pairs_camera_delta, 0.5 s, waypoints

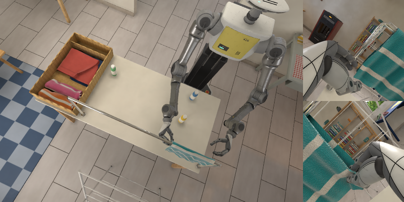R 132 287 1217, 49 87 -7, -84 44 -32, 0, tips 17 40 135, 25 54 136, 4 54 136, -11 51 131. L 421 318 1214, -96 26 8, -20 -89 41, 37, tips 14 -24 134, 25 -77 135, 6 -78 135, -12 -78 131. Base. Camera 2218, 10 -34 -93

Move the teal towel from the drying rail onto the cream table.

R: position x=+42 y=-98 z=-8 rotation rx=+4.7 ry=+1.7 rz=-3.5 thumb thumb_x=+5 thumb_y=+35 thumb_z=-16 index index_x=-5 index_y=-20 index_z=-9 middle middle_x=+1 middle_y=-11 middle_z=-6 ring ring_x=+0 ring_y=+0 ring_z=+0 | L: position x=+0 y=+0 z=+0 grip=-1 thumb thumb_x=+0 thumb_y=+0 thumb_z=+0 index index_x=+0 index_y=+0 index_z=+0 middle middle_x=+0 middle_y=+0 middle_z=+0 ring ring_x=+0 ring_y=+0 ring_z=+0 | base forward=+0 left=+0 turn_left=+0.0
